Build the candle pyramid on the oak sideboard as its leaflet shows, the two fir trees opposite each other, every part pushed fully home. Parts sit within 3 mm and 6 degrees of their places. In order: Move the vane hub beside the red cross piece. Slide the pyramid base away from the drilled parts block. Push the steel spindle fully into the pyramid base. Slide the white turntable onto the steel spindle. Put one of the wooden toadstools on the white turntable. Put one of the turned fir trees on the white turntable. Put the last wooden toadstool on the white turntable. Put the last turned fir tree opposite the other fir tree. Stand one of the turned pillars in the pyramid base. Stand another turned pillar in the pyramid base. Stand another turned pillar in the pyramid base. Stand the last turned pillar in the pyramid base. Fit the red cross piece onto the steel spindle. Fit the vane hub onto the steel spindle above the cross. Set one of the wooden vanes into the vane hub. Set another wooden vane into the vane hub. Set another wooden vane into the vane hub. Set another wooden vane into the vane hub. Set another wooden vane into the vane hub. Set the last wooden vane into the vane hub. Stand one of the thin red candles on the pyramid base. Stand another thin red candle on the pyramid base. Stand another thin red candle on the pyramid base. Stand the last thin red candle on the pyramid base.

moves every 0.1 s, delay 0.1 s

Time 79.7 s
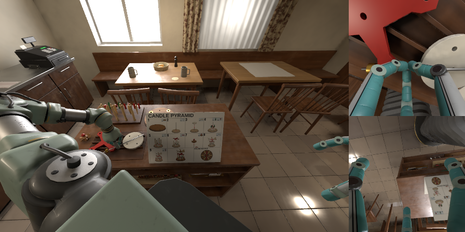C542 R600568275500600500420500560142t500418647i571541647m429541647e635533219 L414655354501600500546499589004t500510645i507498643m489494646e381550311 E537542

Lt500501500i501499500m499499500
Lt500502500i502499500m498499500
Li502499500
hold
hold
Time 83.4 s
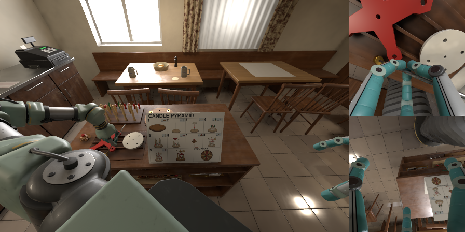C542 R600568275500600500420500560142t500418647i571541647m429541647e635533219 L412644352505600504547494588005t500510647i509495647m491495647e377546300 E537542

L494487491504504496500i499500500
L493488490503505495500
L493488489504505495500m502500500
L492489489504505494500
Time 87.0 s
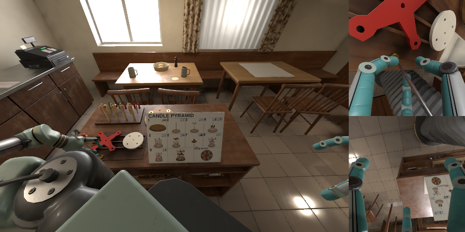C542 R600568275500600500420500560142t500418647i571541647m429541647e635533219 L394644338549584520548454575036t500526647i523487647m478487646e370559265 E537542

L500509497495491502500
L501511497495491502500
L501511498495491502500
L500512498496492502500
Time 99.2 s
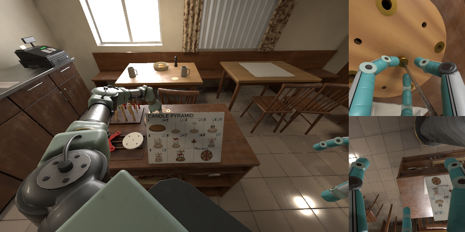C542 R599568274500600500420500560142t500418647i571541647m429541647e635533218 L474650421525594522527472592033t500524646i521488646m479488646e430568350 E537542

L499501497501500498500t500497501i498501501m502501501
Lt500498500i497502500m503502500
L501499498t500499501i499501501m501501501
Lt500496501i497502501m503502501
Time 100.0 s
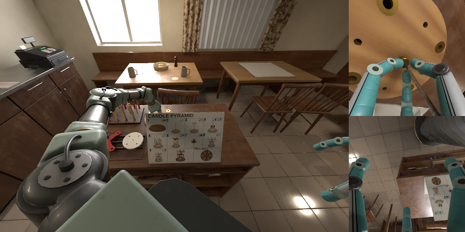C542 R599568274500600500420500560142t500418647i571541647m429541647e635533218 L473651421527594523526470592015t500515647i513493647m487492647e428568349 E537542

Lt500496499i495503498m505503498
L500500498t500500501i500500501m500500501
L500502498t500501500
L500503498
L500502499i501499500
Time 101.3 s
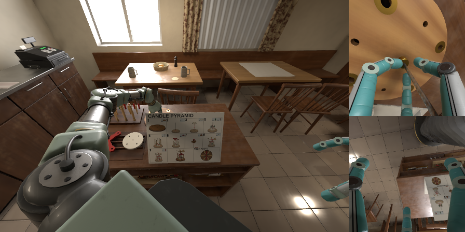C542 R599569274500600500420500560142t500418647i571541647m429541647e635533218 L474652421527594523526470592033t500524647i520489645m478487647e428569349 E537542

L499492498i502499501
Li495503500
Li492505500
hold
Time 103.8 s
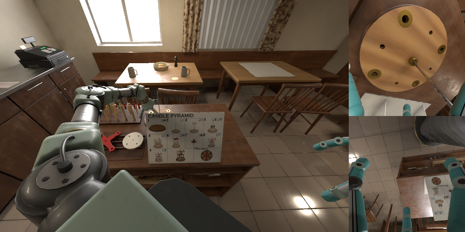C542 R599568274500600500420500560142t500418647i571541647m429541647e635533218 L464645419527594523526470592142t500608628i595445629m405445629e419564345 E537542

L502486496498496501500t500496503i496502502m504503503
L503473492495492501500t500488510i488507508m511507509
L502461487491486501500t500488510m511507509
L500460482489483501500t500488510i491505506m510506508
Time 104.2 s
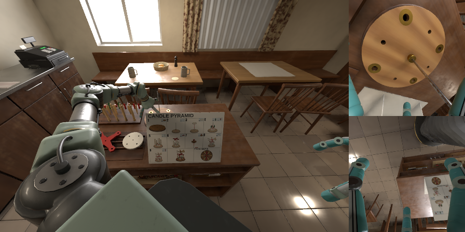C543 R599568274500600500420500560142t500418647i571541647m429541647e635533218 L464640417525595521521474594142t500602633i588449634m411449634e418562345 E537542

L494470477488481502500t500495504i493504505m507504505
L487483473488481502500t500498501i497501502m504502502
L479499469488481503500t500497501i495503503m507504504
L472509466488480503500t500498501i499501501m501500500
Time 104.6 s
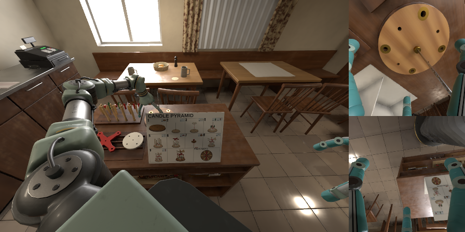C542 R599568274500600500420500560142t500418647i571541647m429541647e635533218 L461631410519597512499488599142t500594639i581453639m420454640e414557344 E537542

L466518461488480504500t500496502i496503503m505503503
L462522458489480504500t500493503i491505504m509505504
L459523455490481504500t500490504i486508506m514508506
L457521454490481505500t500502500i503498499m496497498
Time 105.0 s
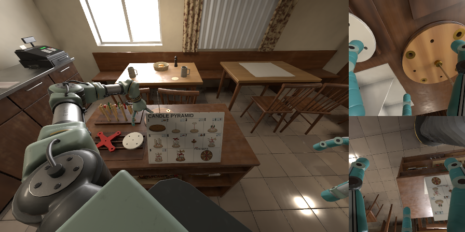C542 R599568274500600500420500560142t500418647i571541647m429541647e635533218 L449638396513599502474501597142t500588642i574457643m427458644e406557338 E537542

L456517452491482505500t500506498
L458513453492483505500
L466512461493486504500
L476513472495490503500m498499499
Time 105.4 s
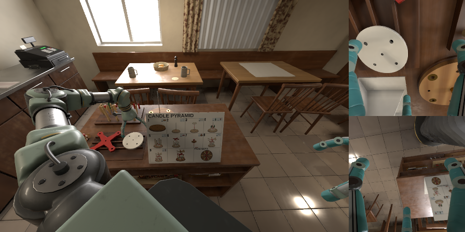C542 R600568274500600500420500560142t500418647i571541647m429541647e635533218 L433644380507600494453508588142t500592641i579454641m422454642e396557329 E537542

L487510485
hold
hold
hold
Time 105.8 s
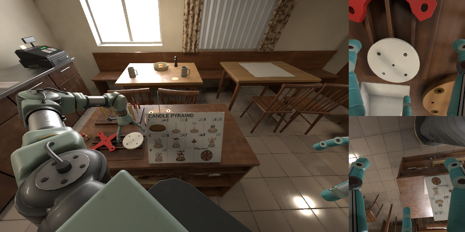C542 R600568275500600500420500560142t500418647i571541647m429541647e635533218 L429648375506599491448510585142t500592641i580454641m421454641e393557326 E537542

L500498498
L500499498
L500505498
L500513498
L500519498
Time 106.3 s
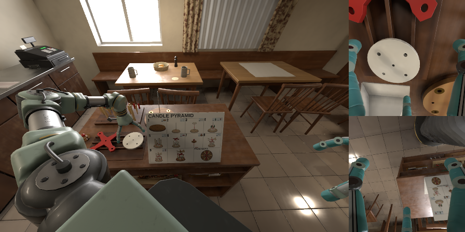C542 R600568275500600500420500560142t500418647i571541647m429541647e635533218 L429648375506599491448510585142t500592641i580454641m421454641e393557326 E537542

L500520499
L500517499
L500513499
L500507498
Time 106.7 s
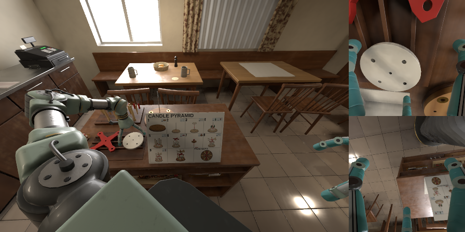C542 R600568275500600500420500560142t500418647i571541647m429541647e635533218 L428656375506599491448511585142t500592641i580454641m421454641e395559328 E537542

hold
hold
Lt500494503i495503503m505503503
Lt500486506i488507506m511507506
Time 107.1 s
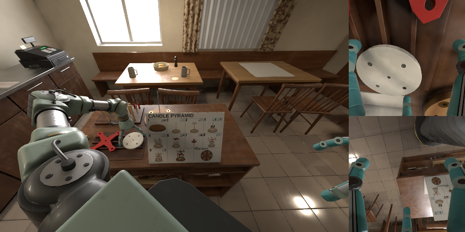C542 R600568274500600500420500560142t500418647i571541647m429541647e635533218 L428658374506599491448511585142t500592641i580454641m421454641e396559329 E537542

Li488507505m511507505
Li491505503m509506503
Lt500497501i497501502m503501502
Lt500498500i498500501
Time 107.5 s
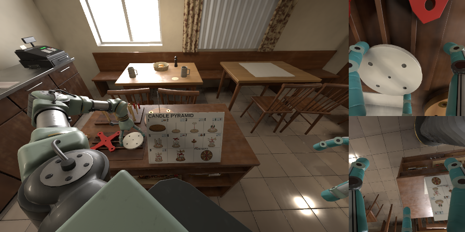C542 R600568275500600500420500560142t500418647i571541647m429541647e635533218 L428658374506599491448510585142t500579647i571460645m428460645e396559329 E537542

Lt500496500
Lt500491500m503500501
Lt500490500m502500501
Lt500492500m500498500
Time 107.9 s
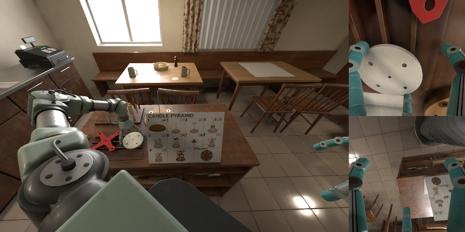C542 R600568275500600500420500560142t500418647i571541647m429541647e635533218 L428658375506599491448510585142t500574647i571460646m428460646e396559329 E537542

L501499499500500501500t500495500
Lt500506500i494503502m507503502
Lt500503501i488506504m513507504
L500498499t500497502i482510505m519511506
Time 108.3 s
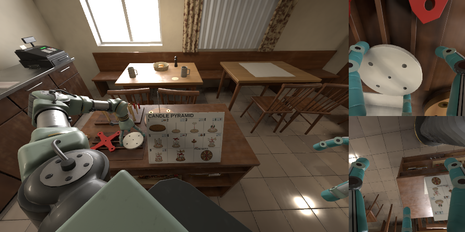C542 R600568275500600500420500560142t500418647i571541647m429541647e635533218 L429658375505599491448510585139t500566647i571460646m427458646e396559329 E537542

Lt500491502i479510506m520511506
hold
Lm520507506
Lm520506505
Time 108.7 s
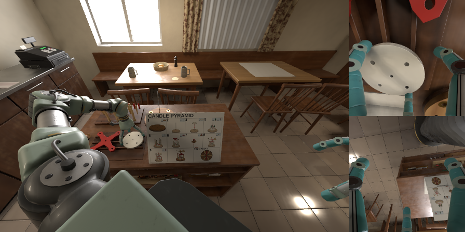C542 R600568275500600500420500560142t500418647i571541647m429541647e635533219 L428658375505599491448510585130t500562649i570466647m429465647e396559329 E537542

Lt500499500
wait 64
L500492499
L500485499
L500480498
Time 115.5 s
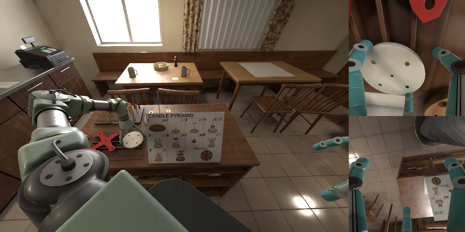C542 R599568275500600500420500560142t500418647i571541647m429541647e635533219 L428657375505599491448510585129t500560649i570466647m429466647e396559329 E537542

L500480498i480504504
L500485498
hold
Li480504504
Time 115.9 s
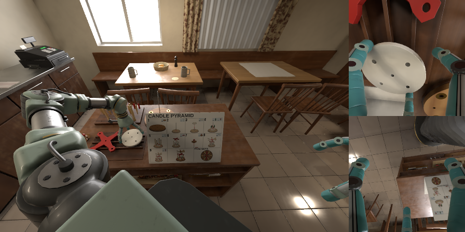C542 R600568274500600500420500560142t500418647i571541647m429541647e635533218 L428651374505600491448510585128t500560649i570467647m429466647e393557327 E537542

hold
hold
hold
hold
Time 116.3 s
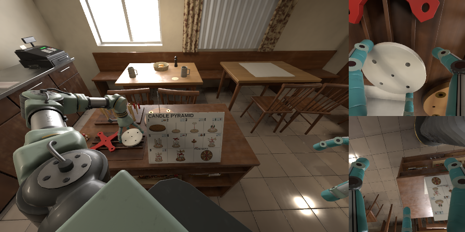C542 R600568275500600500420500560142t500418647i571541647m429541647e635533218 L428651375505599491448510585128t500560649i569468647m429467647e393557327 E537542

hold
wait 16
L504493506500495500500
L507487515501490500500
L510480526501484500500
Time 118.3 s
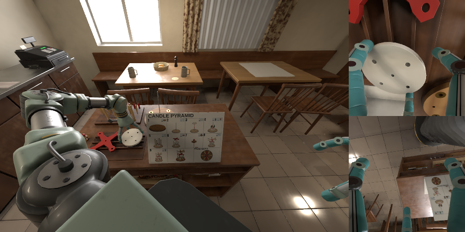C542 R600568275500600500420500560142t500418647i571541647m429541647e635533218 L429651375505599491447510584128t500560649i569468647m429467647e394557327 E537542

L511475532501481500500
L510468536501478500500
L509464536501477501500
L507459535501477500500
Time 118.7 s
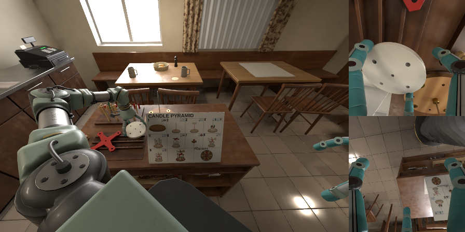C542 R600568275500600500420500560142t500418647i571541647m429541647e635533218 L432643386507600494430509571128t500560649i569468647m429467647e398558331 E537542

L505457534501477500500
L504455532501478500500
L503454531501478500500
L504453529501478500500
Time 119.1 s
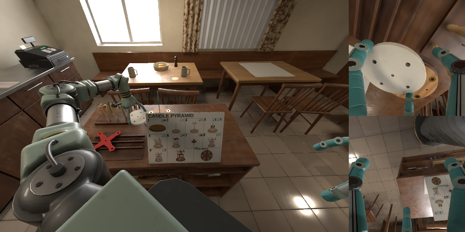C542 R600568274500600500420500560142t500418647i571541647m429541647e635533218 L434629399508600497413509548128t500560649i569468647m429467647e403556336 E537542

L504452527501477500500
L506453524501477499500
L507455522501477499500
L509457520501477499500
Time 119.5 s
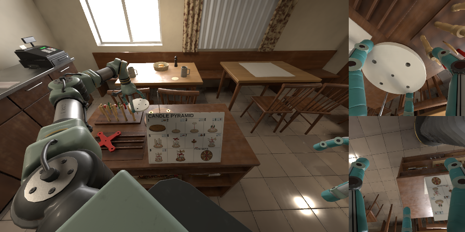C542 R600568274500600500420500560142t500418647i571541647m429541647e635533218 L436613409509600500403509522128t500560649i569468647m429467647e410552341 E537542

L511458518501477499500
L514461515500477498500
L517465512500478498500e526482511
L522471507500478498500
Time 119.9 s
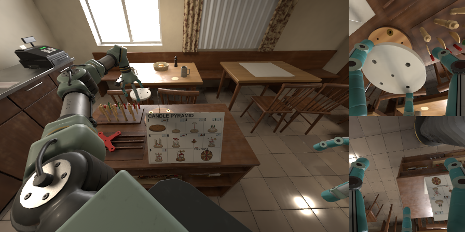C542 R599568274500600500420500560142t500418647i571541647m429541647e635533218 L439598417511599503401511494128t500560649i569468647m429467647e418547345 E537542

L526476504500478498500
L532483500500477498500
L537489496500477498500
L544497492500478497500
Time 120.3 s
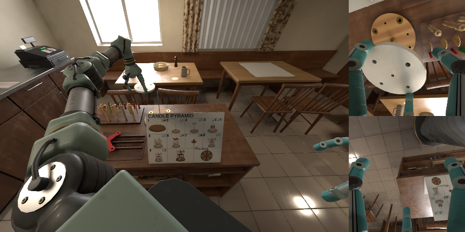C542 R599569274500600500420500560142t500418647i571541647m429541647e635533218 L448590419512599506407513467128t500560649i569468647m429467647e424543348 E537542

L547504489500479497500
L541512488500482497500
L530515490500487498500
L516512493
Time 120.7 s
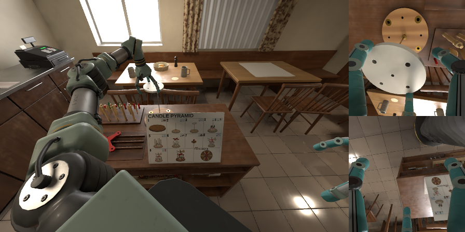C542 R599569274500600500420500560142t500418647i571541647m429541647e635533218 L463591417513599509418515444128t500560649i569468647m429467647e425545349 E537542

L506505496500497499500
hold
hold
hold
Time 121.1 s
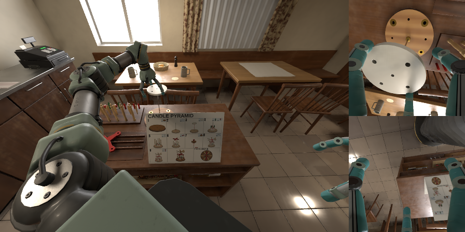C543 R599569274500600500420500560142t500418647i571541647m429541647e635533218 L467595416513599509423516439128t500560649i569468647m429467647e425547349 E537542

hold
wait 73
L501498498501500500500
L501499498
L501501498
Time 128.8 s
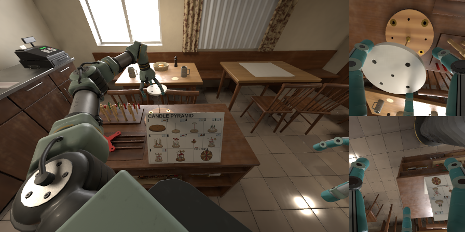C542 R599569274500600500420500560142t500418647i571541647m429541647e635533218 L467595416513599510422516439128t500560649i569468647m429467647e425547349 E537542

L501503498
L500503498
L500503498
L500503498
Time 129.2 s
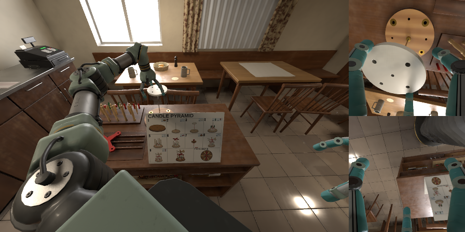C542 R599569274500600500420500560142t500418647i571541647m429541647e635533218 L468596416513599510422516439128t500560649i569468647m429467647e425548349 E537542

L500503498
L500503498
L500502498
hold
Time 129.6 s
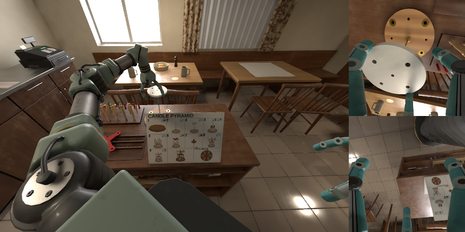C542 R599569274500600500420500560142t500418647i571541647m429541647e635533218 L467598416513599510422516439128t500560649i569468647m429467647e424549349 E537542

hold
hold
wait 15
L500509498
L500522498
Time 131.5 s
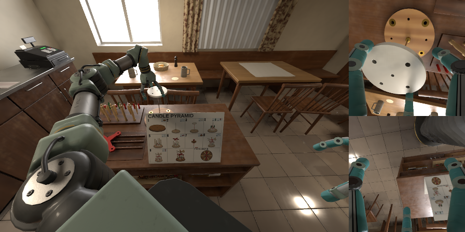C542 R599569274500600500420500560142t500418647i571541647m429541647e635533218 L467599416513599510422516439128t500560649i569468647m429467647e424549349 E537542

L500535498
L500540498
L500543498
L500545498
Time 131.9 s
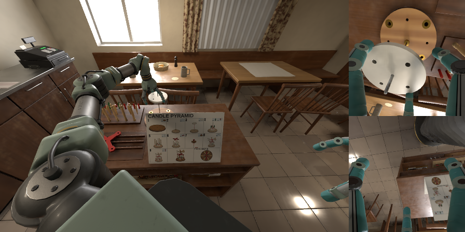C542 R599569274500600500420500560142t500418647i571541647m429541647e635533218 L467611416513599510422516439128t500560649i569468647m429467647e424554348 E537542

L500545498
L500545498
L500544498
L500544499
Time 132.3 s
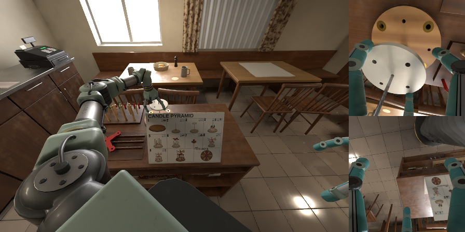C542 R599569274500600500420500560142t500418647i571541647m429541647e635533218 L467628416513599510422516439128t500560649i569468647m429467647e424561348 E537542

L500543499
L500542498
L500538498500500501500
L500532498499500502500
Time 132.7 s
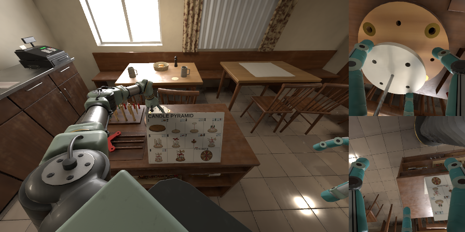C542 R599569274500600500420500560142t500418647i571541647m429541647e635533218 L467644416513599510422516439128t500560649i569468647m429467647e427569348 E537542

L500524498
L499516498t500501500i481504504
L499508498t500509499i488500502m513500503
Lt500521496i501492498m500493498
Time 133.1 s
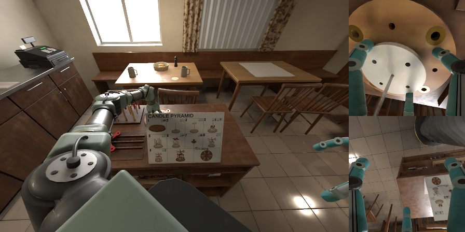C542 R599569274500600500420500560142t500418647i571541647m429541647e635533218 L467653416511599509422514439128t500561649i570468647m429467647e431574349 E537542

Lt500530492i510487493m491488493
Lt500527492i512489493m489489493
Lt500518492i510490493m491491493
Lt500510495i504496497m496496497
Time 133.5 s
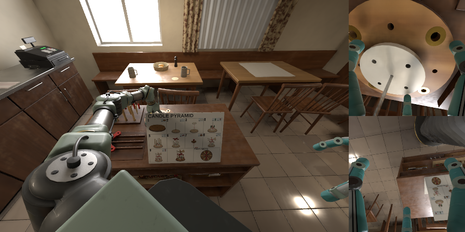C542 R599569274500600500420500560142t500418647i571541647m429541647e635533218 L467654416511599509422514439142t500590642i579456641m421456641e432575349 E537542

Lt500504498m500499499
L501497498t500498501
hold
hold
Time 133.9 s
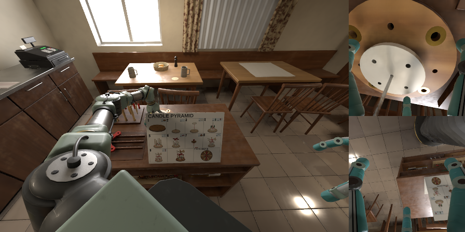C542 R599569274500600500420500560142t500418647i571541647m429541647e635533218 L467654416511599509422514439142t500595639i581453640m419454640e432575349 E537542

hold
L500487498
L499475497t500495503i497502503m502501502
L496458495t500487507i490506507m509505507
L492448492i490506507
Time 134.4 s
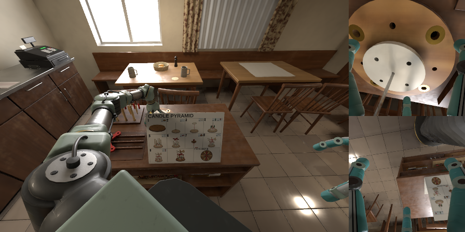C543 R599569274500600500420500560142t500418647i571541647m429541647e635533218 L467651416511599509422514439142t500592640i580453640m420454640e430573349 E537542

L489441490t500491504i489507505m511506505
L488439488t500494501i489506502m512507502e478469494
L487439488t500496500i489506500m510506500
L487439488t500496500i490505500m510506500
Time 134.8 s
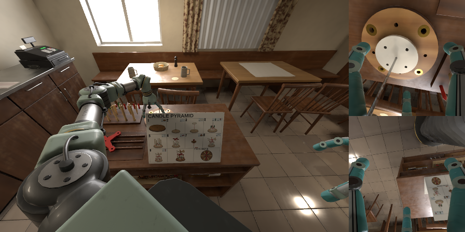C542 R599569274500600500420500560142t500418647i571541647m429541647e635533218 L464632413511599509422515439141t500579647i567461647m432461647e422563347 E537542

L488441488t500495500i491505500m510506500
L489444489t500490500i490506500m511506500
L491454490t500490500i490506500m510506500
L493465493t500491500i490506500m510506500
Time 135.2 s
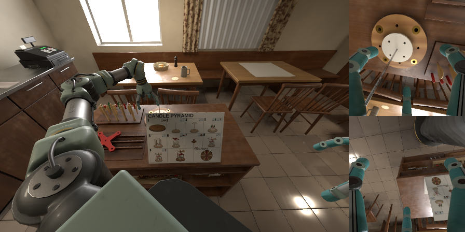C542 R599568274500600500420500560142t500418647i571541647m429541647e635533218 L459611410511599509422515439117t500572647i555468647m445468647e415554344 E537542

L496480495t500492500i490506500m511506500
Lt500492500i490506500m511506500
L500497498t500491500i490506500m510506500
Lt500491500i490506500m510506500
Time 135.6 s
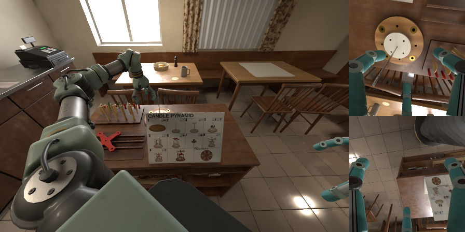C542 R599568274500600500420500560142t500418647i571541647m429541647e635533218 L457602408511599509422514439090t500560647i543475647m457475647e413551343 E537542

Lt500490500i490506500m510506500
Lt500491500i489506500m510506500
Lt500489500i495503500m504503500
Lt500488500i495503500m504503500
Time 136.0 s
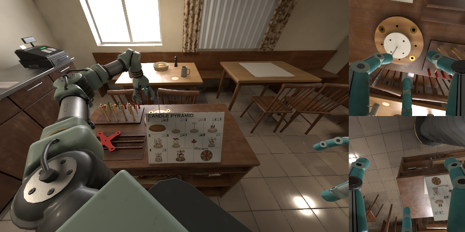C542 R599568274500600500420500560142t500418647i571541647m429541647e635533218 L457602408511599509422514439065t500549647i531482647m469482647e413551343 E537542

Lt500488500i497502500m503502500 B500501499
Lt500494500i498501500m501500500 B497505496
Lt500496498i493504498m507504498 B491513491
Lt500495500i499500500m501500500 B485522485
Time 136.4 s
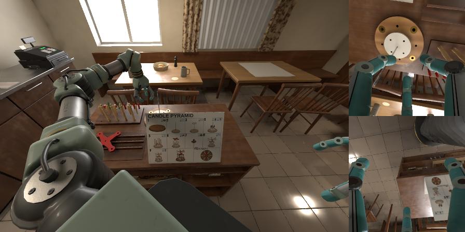C542 R599569274500600500420500560142t500418647i571541647m429541647e634533218 L457602408511599509422514439049t500535647i527485647m473485647e412551343 E537542

Lt500495499i496503499m504502499 B480531479
Lt500492498i492505497m508504497 B475538473
Lt500499500i500501500m501500500 B471545468
Li504497501m497498501 B468551465
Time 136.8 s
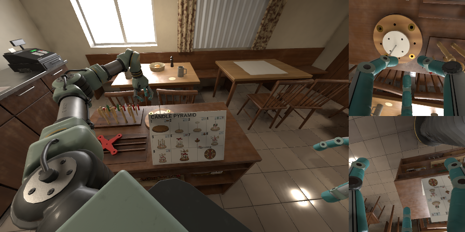C542 R599568274500600500420500560142t500418647i571541647m429541647e633533219 L456602408511599509422514439038t500530646i522488646m477487645e411551343 E536542

Lm494497502 B466555462
B464558460
B463559459
Li501500500 B463559459
